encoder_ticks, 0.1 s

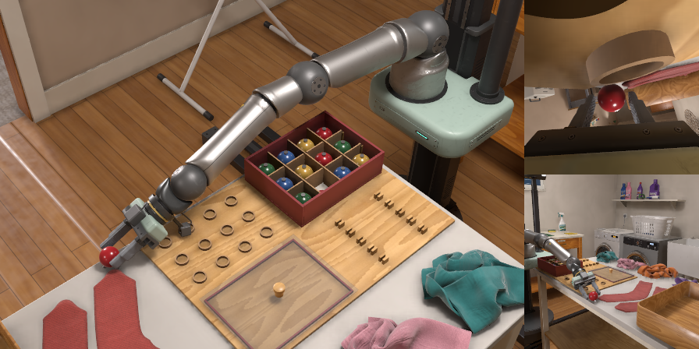R joints 7 81 24 29 -71 14 -118, 971 -43 29, 89 -10 -45, 20 96 17, 54. Torso joints 433. Base. Camera 1362 921 1275, -45 -53 -72, -76 65 -1
2129,2973,2316,2376,1241,2205,703,54,433,0,0,2048

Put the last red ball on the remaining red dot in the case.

2129,2972,2315,2376,1241,2205,704,14,433,0,0,2048
